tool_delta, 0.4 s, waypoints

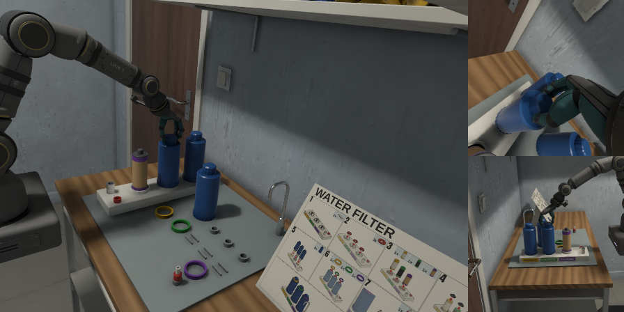R -171 388 1009, -1 100 0, 71 1 71, 34, tips 11 16 104, 21 62 105, 6 63 105. Base. Camera 608, 5 39 92, 99 -12 0

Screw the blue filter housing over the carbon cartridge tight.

R500500501499499600486t506533488i497483495m499481493 B500500500
